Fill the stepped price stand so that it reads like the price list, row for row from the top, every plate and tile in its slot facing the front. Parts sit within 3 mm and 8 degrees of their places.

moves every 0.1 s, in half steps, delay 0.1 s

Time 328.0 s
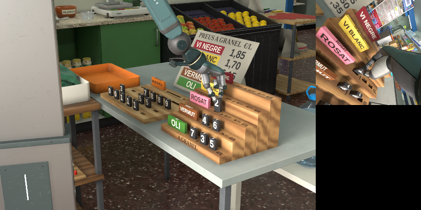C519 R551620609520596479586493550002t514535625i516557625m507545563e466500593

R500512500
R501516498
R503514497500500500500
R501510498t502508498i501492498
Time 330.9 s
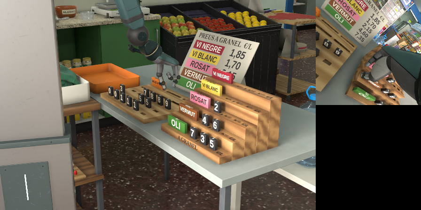C519 R508619642506600502588494547013t515527624i515566626m506543574e451487607

R419534571515500511500
R421534572517500511500
R422536570517500511500
R425538567516500509500
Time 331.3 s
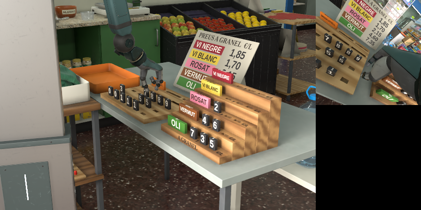C519 R492626657499599513589495546013t515527624i515566626m506543574e449491617

R433540559514500508500
R444540548512500507500
R462534534509500506500
R476528521505500504500
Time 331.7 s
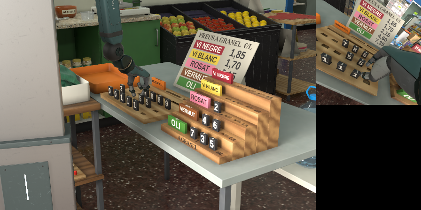C519 R479634668493597522589496546013t515527624i515566626m506543574e447497627

R489518511
R494506504502500501500
hold
hold
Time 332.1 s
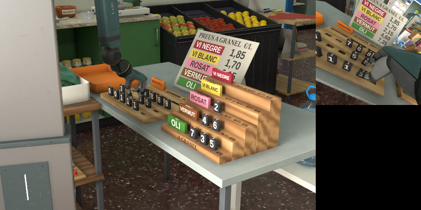C519 R477637670492597524589496546013t515527624i515566626m506543574e447501631

hold
R503512499t500505500i500494500
R503522499
R503526499i500494500
R500522500t500504500i500494500
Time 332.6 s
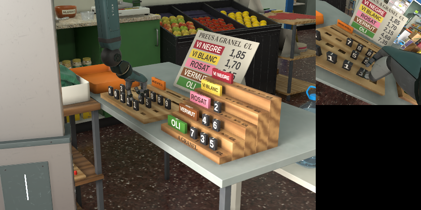C519 R477639669492597524589496546008t515530624i515563626m506543574e448503631

R500514500t500504500i501494500
Rt500504500i501494500
Rt500501500i500497499
Rt501504499i501494498m500500499
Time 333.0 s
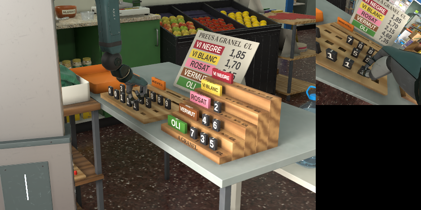C519 R477642670492597524589496546002t515534625i516558626m506543574e449506632

Rt501507498i501492497m500500497
hold
R501500498t501509497i502492497m500500497
R503496493498500499500m500500497
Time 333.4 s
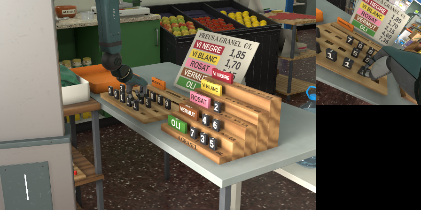C519 R477642670492597524589496546001t515534624i516557626m506544572e449506632

R508492486t500508498m500500497
R511492483497500497500m500500497
R511496483
R511502485496500498500t501508498i500492498m500500497
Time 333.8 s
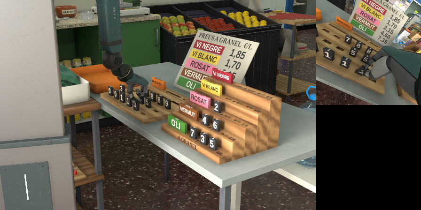C519 R478641668493597523589496546001t515534624i517557626m506544569e450505631

R508506486496500498500
R506498490
R502488494t502508498m500501498
R501474498
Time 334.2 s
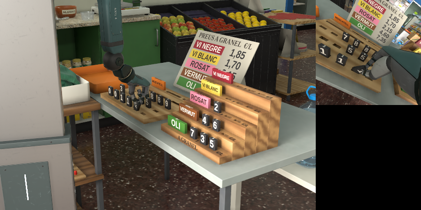C519 R480641665494598521589496546001t515534624i516556626m506544566e451505629

R503462499
R506442496498500499500
R512424492496500498500
R526412485494500498500
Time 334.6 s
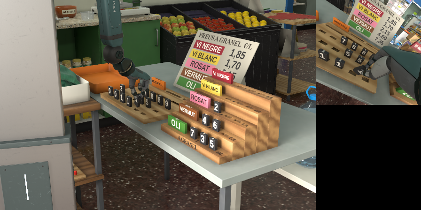C519 R481634664495598520589495546002t515534625i516556626m506545564e448497626

R540410475491500494500
R557422465490500494500
R572438456486500492500
R584458448484500491500
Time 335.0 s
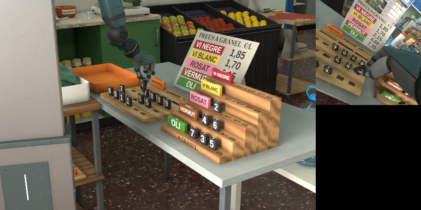C519 R489616659498599515589495546002t515534625i516556626m506545564e442484615

R590474444484500491500
R591486440484500491500
R592488438487500490500
R592490438487500490500
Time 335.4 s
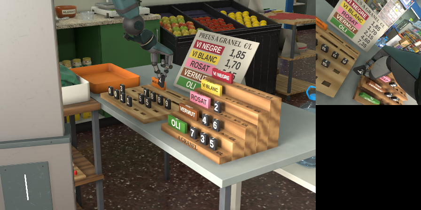C519 R507610648503600505588495547002t515534625i516556626m506545564e444482607

R592490438487500490500
R592490438487500490500
R592490438487500490500
R592488438488500493500
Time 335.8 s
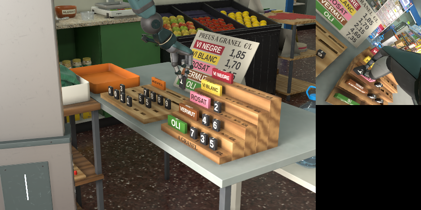C519 R523608637509600496588494548002t515534625i516556626m506545564e450484602

R591490440488500493500
R593492441489500491500
R591496442490500492500
R583502450492500493500
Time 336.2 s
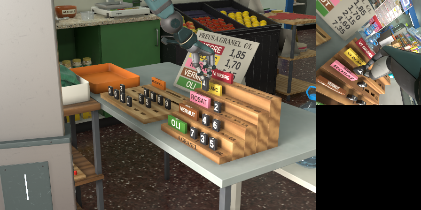C519 R545606623515598487587493548002t515534625i516556626m506545564e457490597

R570508461493500495500
R548516477495500496500
R531518489
R515512495
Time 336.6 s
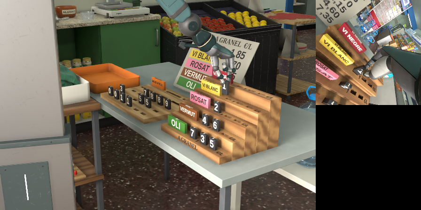C519 R560607615518597482587493548002t515534625i516556626m506545564e464497594

hold
hold
hold
hold
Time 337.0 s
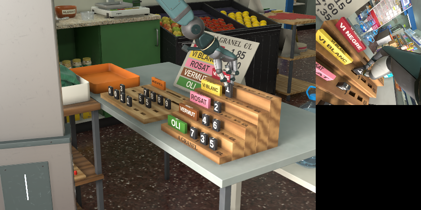C519 R562609615518596481587493548002t515534625i516556626m506545564e465499594

R499500502498498499500
R498504504494494498500
R498508506491490494500
R498510504493492497500
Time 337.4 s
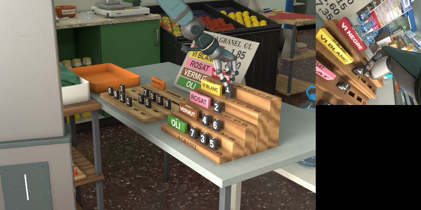C519 R561609615520596480586493551002t515534625i516556626m506545564e465499594

R497512501496496498500
R500512500
R501510498
R503506497
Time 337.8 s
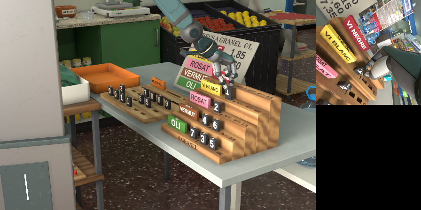C519 R561612615522595478584493554002t515534625i516556626m506545564e466500595

R502506496
R501508498
R500512500
R500510500
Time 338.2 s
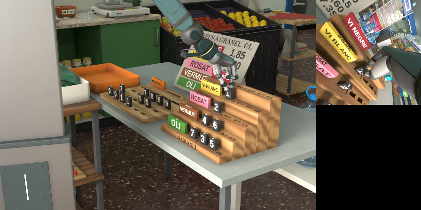C519 R562613615522595478584493554002t515534625i516556626m506545564e467501595

hold
hold
hold
hold
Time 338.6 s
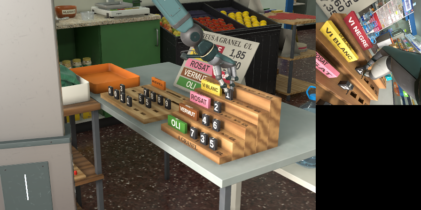C519 R562614615522595478584493554002t515534625i516556626m506545564e467502595

hold
R498500499t500504499i500496499
Rt501500500i500499500
R499500497t500498500i500502500
R497498497t500496500i500504500
R494488498t500491500i499511499m500500502
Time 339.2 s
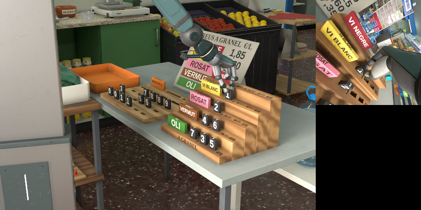C519 R562614615522595478584493554004t515533625i516557626m506545564e467502595

R491474501m500499505
R477460510502500501500t500497499i499506499m500500504
R459456520505500504500t500501500m500499506
R438466535509500506500m500500505
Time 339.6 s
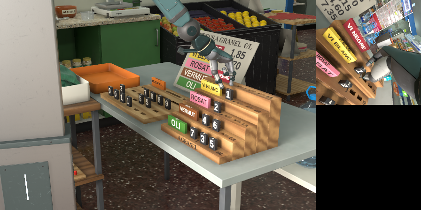C519 R558608616522595479584493554015t515526624i515567625m506544569e464498595

R421486550510502508500t500501500m500499504
R415506560511502509500m500500502
R416518563513502510500m500500502
R415526565513502510500
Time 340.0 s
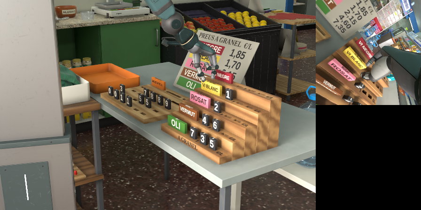C519 R544606625518597485585493552013t515527624i515567625m506543573e457489598

R415530565515502511500
R417530566515504511500
R417528566515504511500
R417528566515502511500
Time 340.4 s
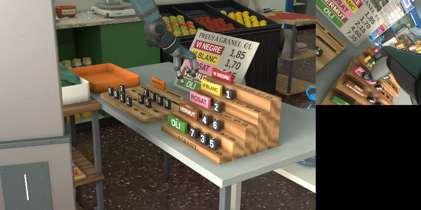C519 R525612639510599496587494550013t515527624i515567625m506543574e453488604

R414530567515502511500
R414530567515502511500
R414530567515502511500
R414530567517502511500
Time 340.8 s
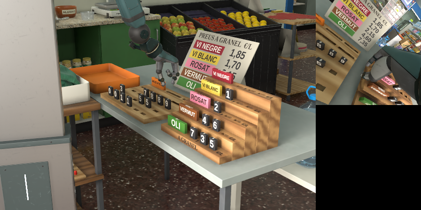C519 R509618651504600505588494548013t515527624i515567625m506543574e450488611

R414530567517502511500
R415530565518500509500
R413530564518500509500
R415534565517500511500
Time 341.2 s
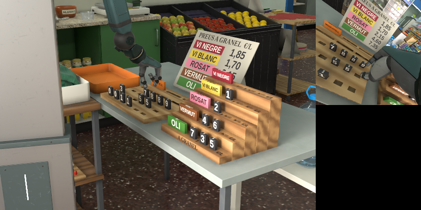C519 R490625666496598518589495546013t515527624i515567625m506543574e447491621

R419536562517500511500
R428538555515500511500
R441536545512500507500
R459532531509500506500
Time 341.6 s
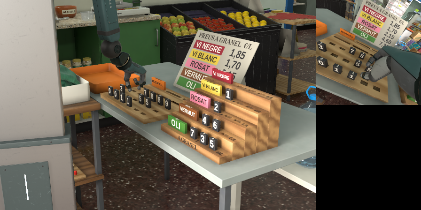C519 R476631677490596528589496545013t515527624i515567625m506543574e443497631

R475528520506500502500
R487516510504500502500
hold
hold
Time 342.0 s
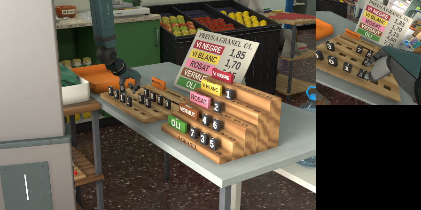C519 R470637682487594532589497545013t515527624i515567625m506543574e442503636

R500500500
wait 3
R500514500t500505500i500496500
R500526500498498499500
R500530500
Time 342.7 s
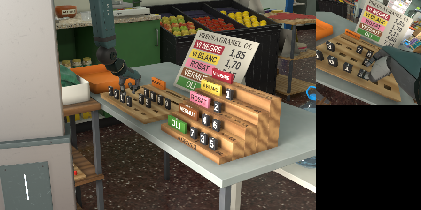C519 R470638682487594532589497545013t515528624i515566625m506543574e443504637

R500522500500500500500t500504500i501496500
R501512498t500504500i501496500
Rt500504500i501496500
Rt500504500i500496500
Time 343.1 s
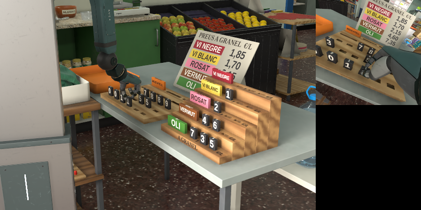C519 R470642682487594532589497546005t516533624i516562625m506543574e444508639

R500500500t500504500i500496500
Rt500502499i500498499
Rt500506498i501494498m500500497
R501500498
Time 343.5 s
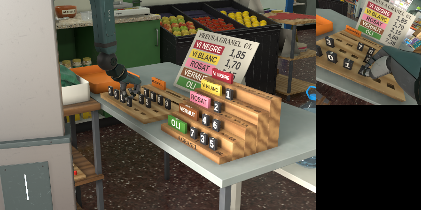C519 R470642682487594532589497546001t516535625i516559626m506544574e444508639

R505496493498500499500t500508498i501493498m500500497
R510492487496500498500m500500497
R512492481496500498500m500500497
R512496481497500497500m500500497
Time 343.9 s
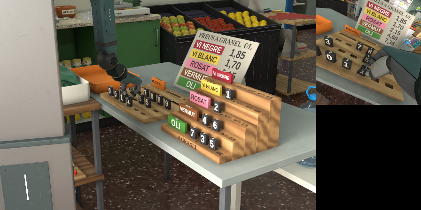C519 R470642681488594531589497546000t515536624i516559625m506544571e444507638

R511504483497500497500m500500497
R508508486496500498500
R506502491m500500497
R502490496
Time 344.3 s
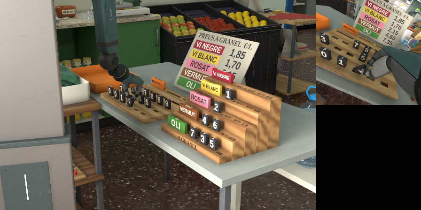C519 R473642677489595529589496546000t515536624i516559625m507544568e446507636

R503474497t501507498m500500497
R506460496498500499500
R522442489497500497500
R536430480493500495500
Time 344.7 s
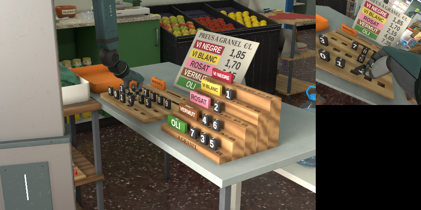C519 R474637676489595528589497546000t515536624i516559625m507544565e445502634

R557428467490500494500
R573434459486500492500
R584444452484500491500
R590450448484500491500
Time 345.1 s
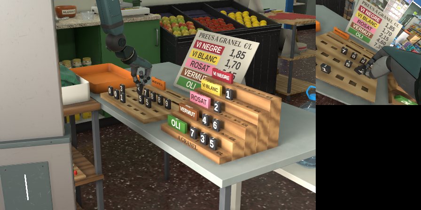C519 R484623670494597521589496546000t515536624i516559625m507544564e443491624

R595456448485500489500
R595458446485500489500
R594460445484500491500
R594460443486500492500
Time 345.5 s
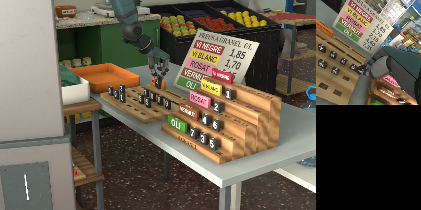C519 R503614659500599511588495546000t515536624i516559625m507544564e446486614

R594460443487500490500
R594460443487500490500
R594460443489500491500
R594460443488500493500
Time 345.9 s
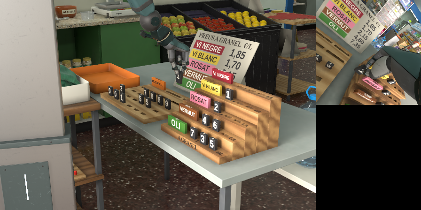C519 R523606648506600501588494547000t515536624i516559625m507544564e449485606

R594460443488500493500
R594460445488500493500
R594460445490500492500
R594462445490500492500
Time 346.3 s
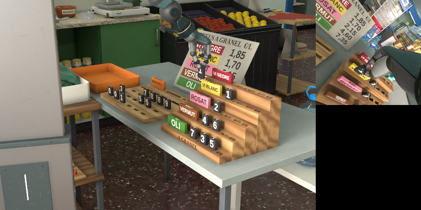C519 R542598637511599493588494548000t515536624i516559625m507544564e453486601

R594472443490500492500
R595484446490500494500
R585510457491500494500t502507498m500501499
R566532471
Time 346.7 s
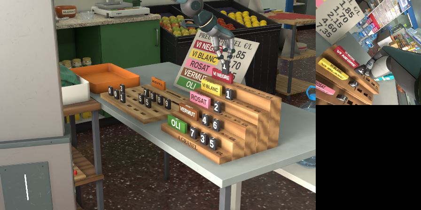C519 R562592625515598486587493548000t515536624i516559625m507544564e460492597

R541542484497500497500
R521536496
R507520499
hold
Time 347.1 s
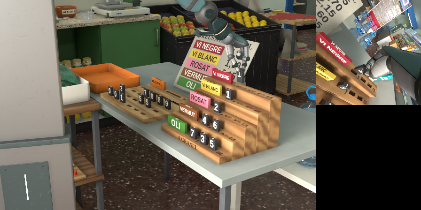C519 R572598621517597483587494548001t516536624i516559625m507545563e467502596

hold
hold
R499500502
hold
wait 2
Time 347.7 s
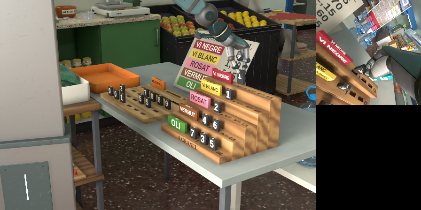C519 R572599621517597483587493548001t516536624i516559625m507545563e467502596

R498502499498498499500
R497508501496494498500
R497510503494492500500
R497512503494494500500
R499510502
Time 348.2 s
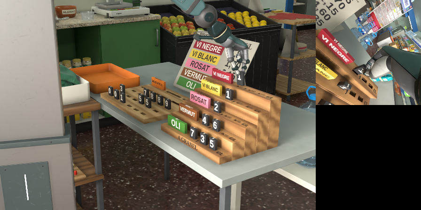C519 R572601622518596481586494551001t516536624i516559625m507545563e467503596

R500512500
R500510500500500500500
R502508496
R502506494
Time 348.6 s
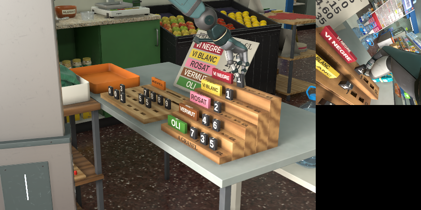C519 R572603622519596480585494553001t516536624i516559625m507545563e468504597

R502508496
R501510498
R501510498
hold
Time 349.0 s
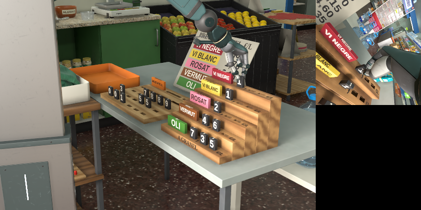C519 R572604621519596480585494553001t516536624i516559625m507545563e469505597

hold
hold
hold
hold
Rt500504499i500496499
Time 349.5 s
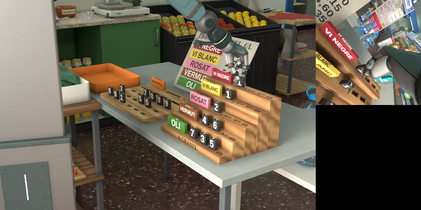C519 R572605621519596480585494552001t516536624i516559625m507545563e469506596

Rt500501500i500499500
R498500499t500498500i500502500
R496498498t500496500i500504500
R496486498t501492500i500507500m500500502
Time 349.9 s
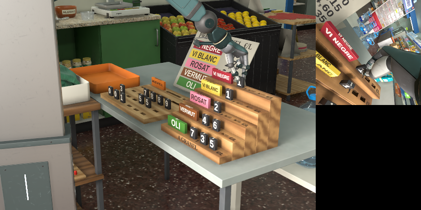C519 R572605621519596480585495552003t515535625i516560625m507545563e469505596

R494472500t500492500i499507500m500501504
R481456503t500495500i500503500m500499507
R467448512502500501500m500499504
R443454529505500504500i500499500m500497505
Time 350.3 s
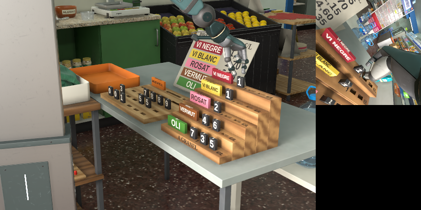C519 R569599621519596480585494553014t516527625i515567625m507545568e466501596

R424472543508502507500m500499504
R413498553510502508500
R411518559511502509500
R413530560511502509500m499501502
